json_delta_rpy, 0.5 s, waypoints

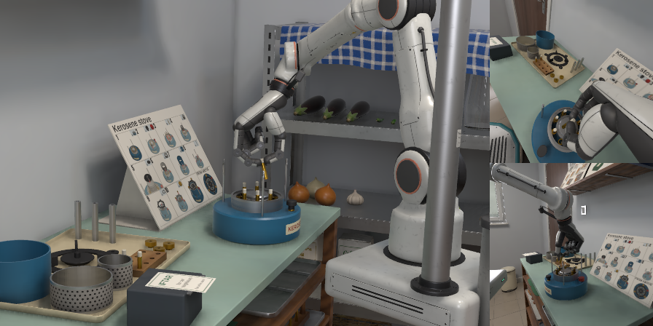R 536 -3 175, -28 2 -96, 65 74 -17, 0, tips 25 53 154, 26 78 156, 10 64 89, -14 61 80, -31 60 73. Base. Camera -789 1433 607, 68 -70 -21, -72 -70 2

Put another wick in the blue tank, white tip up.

{"arm": {"position": {"x": -0.6, "y": -27.1, "z": -34.3}, "rotation": {"roll": -0.8, "pitch": 0.9, "yaw": 0.4}, "thumb": {"thumb_x": 0.9, "thumb_y": 6.0, "thumb_z": -2.5}, "index": {"index_x": 0.5, "index_y": -4.8, "index_z": -2.3}, "middle": {"middle_x": 0.0, "middle_y": 0.1, "middle_z": 0.0}, "ring": {"ring_x": -0.2, "ring_y": 0.4, "ring_z": -0.3}, "little": {"little_x": 0.8, "little_y": -0.5, "little_z": 0.4}}, "base": {"forward": 0.1, "left": -0.1, "turn_left": 0.0}}
